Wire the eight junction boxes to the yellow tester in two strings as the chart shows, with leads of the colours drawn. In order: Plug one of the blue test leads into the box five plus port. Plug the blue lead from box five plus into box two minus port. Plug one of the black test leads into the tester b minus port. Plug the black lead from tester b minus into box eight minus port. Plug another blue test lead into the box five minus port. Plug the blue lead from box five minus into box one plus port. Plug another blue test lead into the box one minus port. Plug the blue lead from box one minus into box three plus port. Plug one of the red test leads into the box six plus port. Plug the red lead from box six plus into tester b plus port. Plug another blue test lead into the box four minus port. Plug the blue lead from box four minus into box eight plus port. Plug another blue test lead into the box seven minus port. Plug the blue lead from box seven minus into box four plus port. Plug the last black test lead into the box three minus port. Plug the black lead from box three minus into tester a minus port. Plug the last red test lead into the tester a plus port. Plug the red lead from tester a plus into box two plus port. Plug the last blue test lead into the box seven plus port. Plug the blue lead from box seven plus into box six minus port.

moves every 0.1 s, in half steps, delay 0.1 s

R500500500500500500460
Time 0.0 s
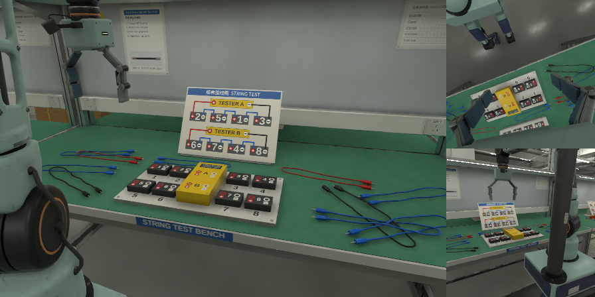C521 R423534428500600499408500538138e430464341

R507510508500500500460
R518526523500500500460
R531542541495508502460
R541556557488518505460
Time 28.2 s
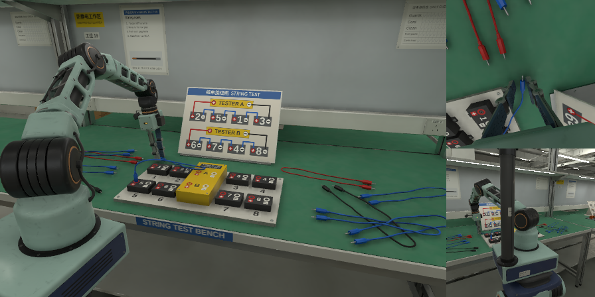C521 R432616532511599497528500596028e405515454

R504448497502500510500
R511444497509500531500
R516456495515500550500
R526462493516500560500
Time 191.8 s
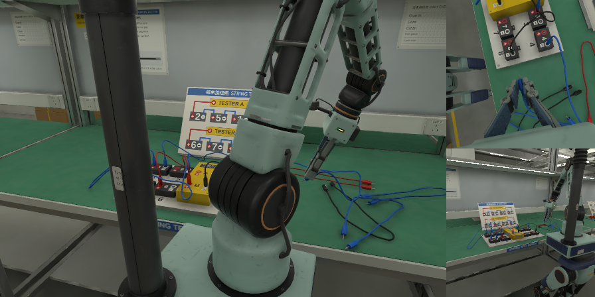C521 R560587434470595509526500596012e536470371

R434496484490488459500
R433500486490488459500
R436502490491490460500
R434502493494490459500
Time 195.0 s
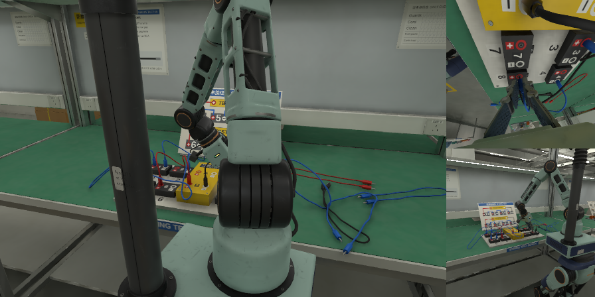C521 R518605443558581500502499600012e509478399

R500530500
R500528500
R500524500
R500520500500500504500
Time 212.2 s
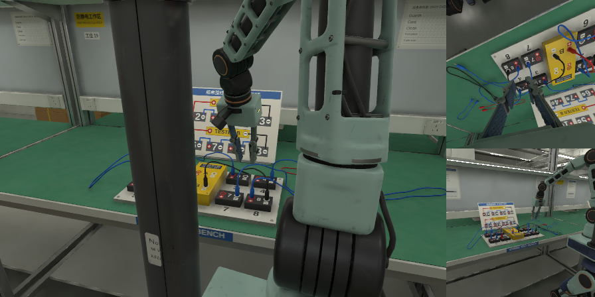C521 R517574434512595528408500538028e533466340

R599492479447472516500
R603498479441472515500
R603502479441472510500
R600510479441472506500
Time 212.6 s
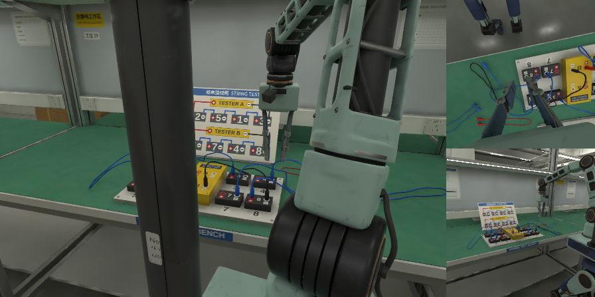C521 R537571429498600492402500518028e549473353

R599522479440472503500
R588544482442474499500
R575566485442472495500
R555590490444472491500
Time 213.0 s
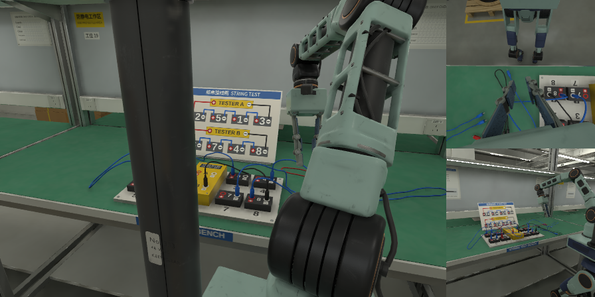C521 R557576425500587451400499498028e560491375

R536602491451476491500
R526598489468484493500
R520580483487492495500e510558525
R514558480e515526506
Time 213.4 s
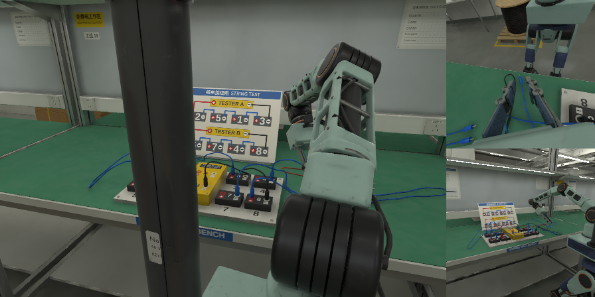C521 R566595423514566426402500482028e559516394

R508536484
R503518490
R500508496
hold
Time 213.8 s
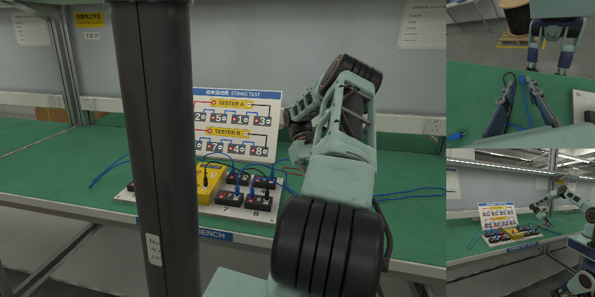C521 R568604420515564425402500480028e562519394

hold
hold
R503514486
R507528470499502502500
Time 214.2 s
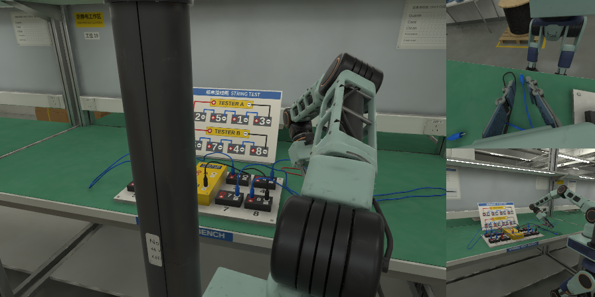C521 R568605420515565425402500480028e562519394

R508536462500504500500
R509538464500506500500
R505538473
R505532482
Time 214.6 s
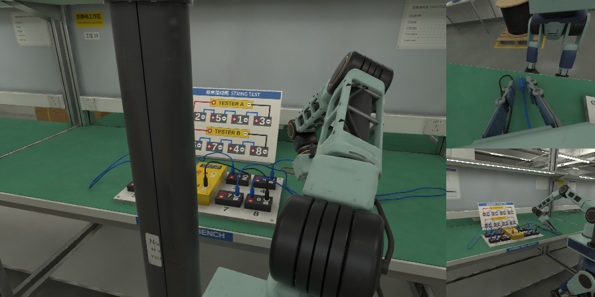C521 R570613412513564424401500483028e565518392

R502526487
R502520492
R500514496
R500512496500500500472
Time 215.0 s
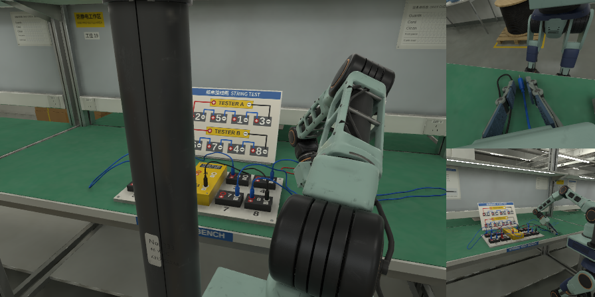C521 R570617410513564424401501483028e566519392

R500512496501500503500
hold
hold
hold
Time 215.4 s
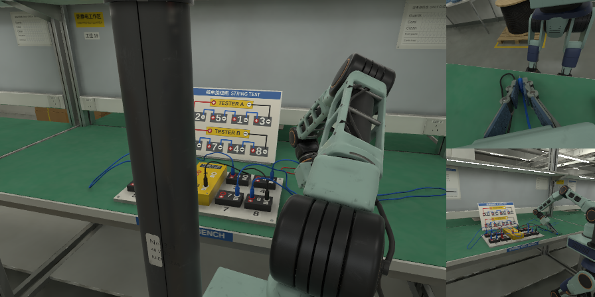C521 R571617409514564425401502483012e566519392

hold
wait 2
R492500498
R487492498
R484492496
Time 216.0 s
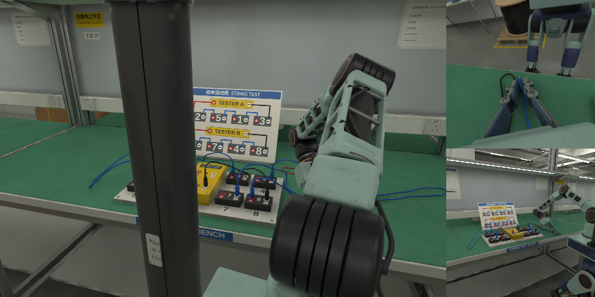C521 R570616409513564425401501483012e566519392

R479494496
R483504498
R491510500500500500510
R498508499500500500507
